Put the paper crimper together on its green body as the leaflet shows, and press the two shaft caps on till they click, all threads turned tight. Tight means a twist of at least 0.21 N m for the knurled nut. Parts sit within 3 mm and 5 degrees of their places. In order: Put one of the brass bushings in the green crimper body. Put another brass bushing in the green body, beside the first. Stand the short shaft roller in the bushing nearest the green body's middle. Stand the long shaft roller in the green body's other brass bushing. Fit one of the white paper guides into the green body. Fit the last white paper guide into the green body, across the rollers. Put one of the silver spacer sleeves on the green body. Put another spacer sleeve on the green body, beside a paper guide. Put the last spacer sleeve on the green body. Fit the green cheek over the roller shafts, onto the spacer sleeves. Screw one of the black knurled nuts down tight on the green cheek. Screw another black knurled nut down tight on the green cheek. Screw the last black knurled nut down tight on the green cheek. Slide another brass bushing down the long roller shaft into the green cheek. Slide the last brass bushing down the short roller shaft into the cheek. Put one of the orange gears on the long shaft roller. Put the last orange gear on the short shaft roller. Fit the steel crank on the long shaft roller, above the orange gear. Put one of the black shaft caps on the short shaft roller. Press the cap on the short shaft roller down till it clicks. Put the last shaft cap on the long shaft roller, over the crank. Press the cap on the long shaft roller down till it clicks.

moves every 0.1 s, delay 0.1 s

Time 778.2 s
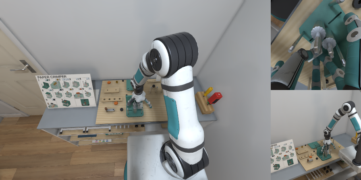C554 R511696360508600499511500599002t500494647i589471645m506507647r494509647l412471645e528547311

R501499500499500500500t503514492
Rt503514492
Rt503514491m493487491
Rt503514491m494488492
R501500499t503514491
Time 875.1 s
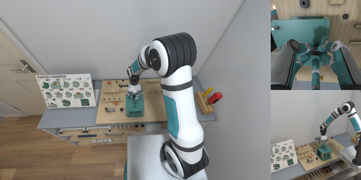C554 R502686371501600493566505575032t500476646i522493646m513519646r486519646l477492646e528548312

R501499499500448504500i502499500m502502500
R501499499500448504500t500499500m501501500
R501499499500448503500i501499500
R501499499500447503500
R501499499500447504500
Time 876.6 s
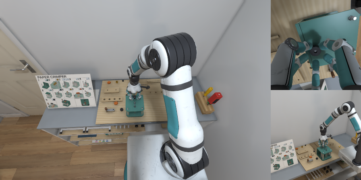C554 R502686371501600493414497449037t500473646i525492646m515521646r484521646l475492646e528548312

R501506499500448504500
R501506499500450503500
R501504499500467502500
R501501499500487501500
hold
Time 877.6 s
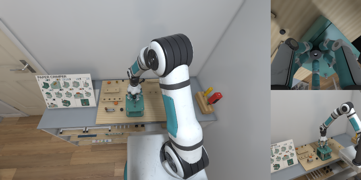C554 R502690371500600493481493402035t500475646i524492646m515520646r484521646l476492646e527549314

R501499499501529498500t500505500i495501500m497496500r503497500l504501500
R501499499500544497500t500499500m497496500r500501500l504501500
R501499499500551497500t500503498i497501498m498498498r502496498l503501498
R501500499500551497500t500509495i489504493m493491493r507488493l512503493
R501500499500551496500t500515492i482507488m488484488r512481488l520505488
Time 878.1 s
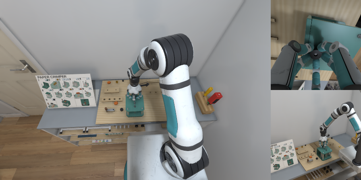C554 R502690371500600493427496431026t500479647i519493647m512516647r488517647l480494647e527549314

R501499499500552496500t500516491i479508487m486483487r513480486l522506486
R501498499500552497500i480508487l522505487
R502498499500552497500
R502498499500552496500
R501498499500551496500
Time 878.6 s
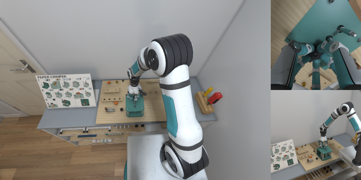C554 R502690371500600493402501521022t500481646i518493645m512514645r490515646l481495645e527549314

R501498499500551497500
R502498499500552497500
R502498499500552496500
R501498499500552496500t500516491i481509487m486485488r511481487l522504487
R501498498500551496500
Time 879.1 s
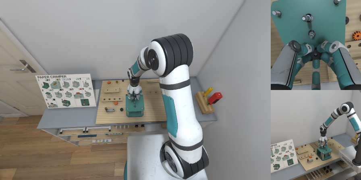C554 R502690371500600494461506592021t500480646i518493645m512514645r490515645l481495646e527549314

R502498498499551497500i481509488m487486489
R502498498499552497500
R502498498500552496500
R501498498500552496500
R501498498500552497500
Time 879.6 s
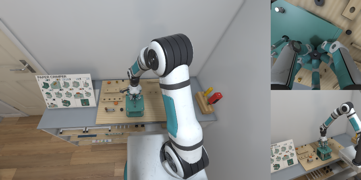C554 R502690371500600494554505584021t500480646i518494645m511514645r489515645l481494646e527549314

R501498498499552497500
R501498498499551497500
R501498498500549497500i482507489m489485490l523505486
R501498498500532498500
R501498498499513499500
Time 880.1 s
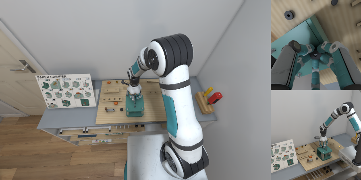C554 R502690371500600494600500499022t500481646i517494645m510515645r488515646l481494646e527549314

hold
hold
R501498498500498500500t500513493i485505492m491488493r511484490l519505489
R501497498500496500500t500505497i494502497m496495497r504494496l508502496
R501495498499493501500t500499500i501500500m501500500r500500499l499500500
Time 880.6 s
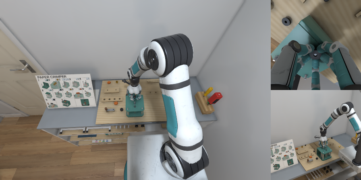C554 R502690371500600494600499494022t500480646i517494645m510515645r488515646l481494646e527549314

R501492498499487501500r500501500
R501490499500471502500m500500499
R501490499500456503500t500500499i499500499m500500499r499501500l499500500
R501493499499449503500t500497500i503499500m502503500r498503500l496499500
R501497500499448504500t500495500i505498501m503505501r497505500l495498500
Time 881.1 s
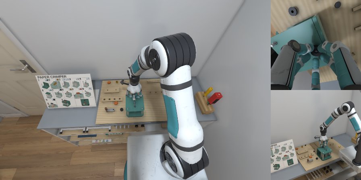C554 R502687371500600494594502535024t500479646i519494645m511515645r488516646l480494646e528548312

R500499500500448504500i505498501m503505501
R501499499500448504500m502503501
R501499498500448504500t500499501i502499501m502502501
R501499499500448504500
R501499500500447503500
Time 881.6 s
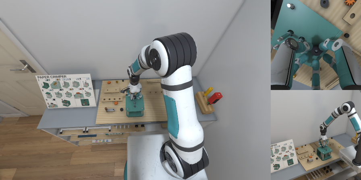C554 R502686371500600493524507597035t500474646i524492646m515521646r485521646l475492646e528548312

R501499499500447503500
R501499499500448504500
R501499499500448504500
R501499499500448503500
R501499499500448503500
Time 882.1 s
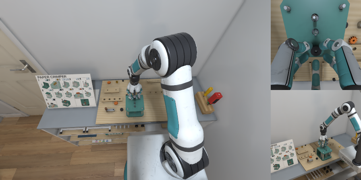C554 R502686371500600493432505574036t500474647i525492647m516521646r485521646l475492646e528548312

R501499499500448504500
R501499499500448504500
R501499499500448504500
R501499499500448503500
R501500499500448503500
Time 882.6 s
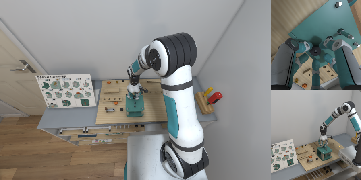C554 R502686371500600493401499485036t500474647i525492647m516521646r485521646l475492646e528548312

R501503499500447504500
R501506499500448504500
R501507499500448504500
R501506499500450503500
R501504499500467502500
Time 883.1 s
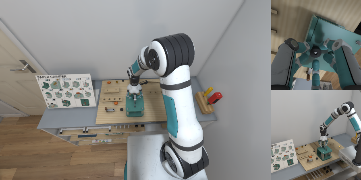C554 R502689371500600493457494410036t500474647i525492647m516521646r485521646l475492646e527549313

R501501499
hold
hold
R501499499500503500500t500502500i499501500m499499500l501500500
R501499499500506500500t500505500i495502500m497497500r502497500l504501500
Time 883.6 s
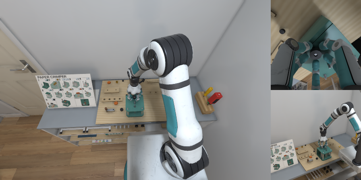C554 R502690371500600493485493401036t500474647i525492647m516521646r485521646l475492646e527550314

R501499499501510500500t500505500m497496500
R501498499501515499500t500505500i495502500m497496500r502497500l504502500
R501498499500529498500t500505500i495502500m497496500r503497500l504502500
R501499499500544497500t500501500m497496500r502497500l504502500
R501500499500551497500i499500499m500499500r503497500l504501500
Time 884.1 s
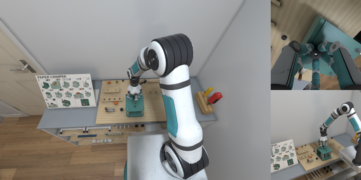C554 R502690371500600493458494409026t500480647i520494647m512517647r487518646l479494647e527549314

R501500499500551497500t500505498i494502497m497496497r502496498l505501498
R501500499500551496500t500512494i485506492m491489492r507489493l513503493
R501500499500552496500t500518490i477509485m485482486r511482487l521506486
R501499499500552497500t500518489i476509484m484481485r512481486l523506485
R501499499500552497500t500518490l522506486
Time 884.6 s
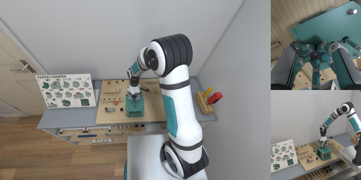C554 R502690371501600493402499482022t500481647i518494647m512515646r489516646l482495646e527550314

R501499499500552496500i477509485m485482486
R501498499500552496500
R501498499500552497500t500517490
R501499499500552497500
R501499499500552496500
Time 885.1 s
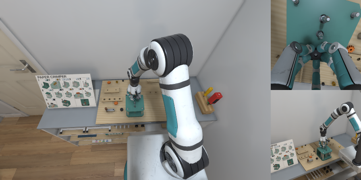C554 R502690371500600493430505571022t500482647i517494646m512515646r490516645l482494646e527550314

R501498499500552496500
R502498499500552496500
R502499499500552496500
R502499499500552496500m485483487r510481488
R502498499500552497500
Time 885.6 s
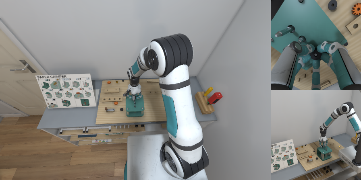C554 R502690371500600493519506598022t500481647i517494646m511515645r489516645l482494646e527550314

R502498499500552497500
R502499499500552496500
R502499499499551496500t500518490i478509486m487483488r512482487l523508485
R502498498499551497500
R502498498500550497500
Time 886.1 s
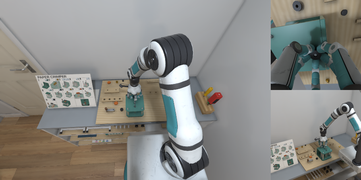C554 R502690371500600494592502540022t500482647i517495646m510515645r488516646l481493647e527550314

R502499498500533497500
hold
R502498498499502500500i479508487l523508484
hold
hold
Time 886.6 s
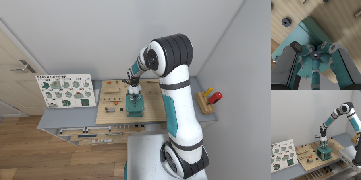C554 R502690371500600494600500491022t500482647i517495646m510515645r488516646l481494647e527549314

R502498498499498500500t500514492i483506490m490486491r510484490l519507488
R502498498499497500500t500506497i493502497m496494497r504494497l508503496
R502495498499493500500t500499500i500500501m501500500r500501500l499500500
R501492498499487500500i501500500
R501490498500471502500t500500499i500500499m500500499r500501499
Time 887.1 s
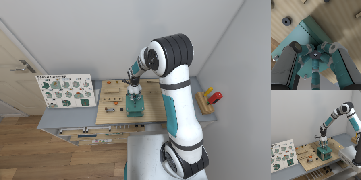C554 R502690371500600494600500496024t500480647i518494647m511516646r487516646l480493647e527549314

R501490498500456503500t500500499i500500498m500501499l499500499
R501494499500449503500t500497500i502499499m502503500r498503500l497499500
R501497500499447504500t500494500i506498500m504506501r496505501l495498500
R501499500499447504500i506498501m504504501
R501499499500448504500r498502501
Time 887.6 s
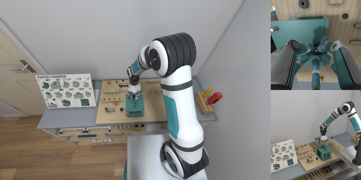C554 R502686371500600493574504567030t500477647i520494646m513518645r486519646l478493646e528548312

R501499499500448503500m501501501
R501499499500447503500t500499500
R501499499500447504500
R501499499500448504500
R501499499500448504500
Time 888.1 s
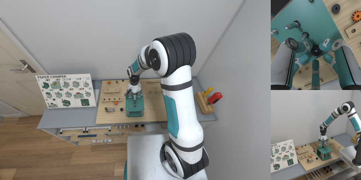C554 R502686371500600493485507599037t500474646i524492646m515521647r484521647l475492646e528548312

R501499499500448503500i501500500
R501499499500448503500
R501499499500447504500
R501499499500447504500
R501499499500448503500
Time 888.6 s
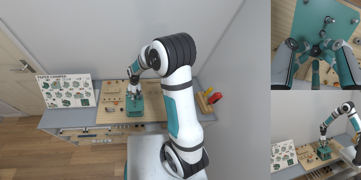C554 R502686371500600493406502534037t500473646i525492646m515521647r484521647l475492646e528548312

R501499499500448503500
R501499499500448504500
R501500499500448504500
R501503499500447503500
R501506499500447503500
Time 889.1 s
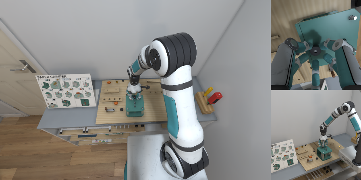C554 R502687371500600493419496441037t500473646i525492646m515521647r484521647l475492646e527548313

R501507499500448504500
R501506499500450504500
R501504499500467502500
hold
R501499499
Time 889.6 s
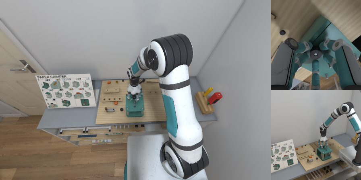C554 R502690371501600493483493402037t500473646i525492646m515521647r484521647l475492646e527550314

R501498499500500501500
hold
hold
R501499499501503499500t500501500i499500500m499498500r501499500l501501500
R501499499501506499500t500504500i496501500m497496500r504496500l504502500
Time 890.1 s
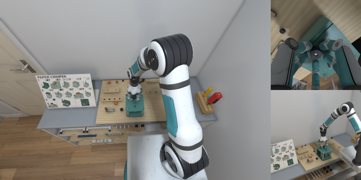C554 R502690371500600493485493401037t500473646i525492646m515521647r484521647l475492646e527550314

R501499499500510500500t500505500m497495500
R502500499500516499500t500505500i495501500m497495500r504496500l505501500
R502500499500530498500t500505500i495501500m497496500r503495500l505501500
R501499499500543497500t500504500i495501500r501498499l505501500
R501499499500550497500t500502499i497501499m496496498r502496498l504501498
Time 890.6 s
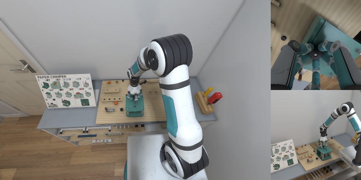C554 R502690371501600493457494410026t500479647i520493647m512516647r488517647l479493647e527550314

R501499499500551497500t500508495i489504493m491488492r508488492l513504492
R501499499500552497500t500514492i481507488m486482486r513481487l521507487
R501499500500552496500t500516491i479507486m484480484r514479485l523507485
R501498500500552496500i480507487l522507486
R501498499501551496500r512480486
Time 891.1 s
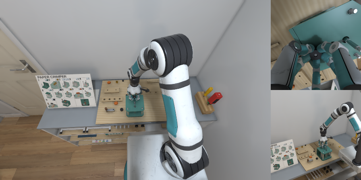C554 R502690371500600493402499482022t500481646i518494646m512514647r490516646l481494646e527550314

R502498499501551496500i480508487m484482485
R502498499500552497500
R502498499500552497500
R502498499500552496500
R502498499500551496500r510480487
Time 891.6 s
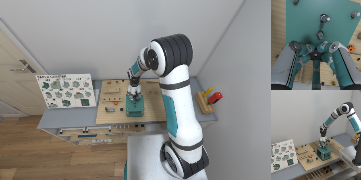C554 R502690371500600494429504571021t500481646i518493646m512514646r490516646l482494646e527550314

R502498499500551496500
R502498499500552497500
R502498499500552497500t500516490m484484486
R502498498499552496500
R502498498499552496500
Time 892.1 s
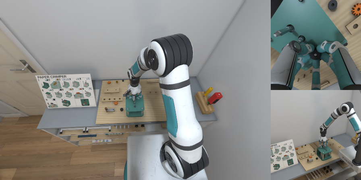C554 R502691371500600494518506598021t500480646i517493646m512513646r490515646l481493646e527550314

R502498498500552496500
R502498498500551497500
R501498498500551497500i482509488m485484487l523508485
R501498498499552497500
R501498498499550497500
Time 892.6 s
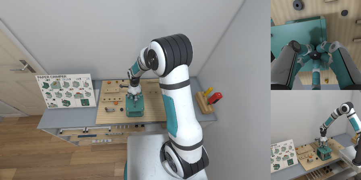C554 R502691371500600494591502541021t500481646i517493645m512513646r490516646l481494646e527550314

R501498499499533498500m483485487r508478487l523505485
R501498499500513499500i483511489m481486487l524503485
hold
Ri484513489m480488487r506476486l525500485
hold
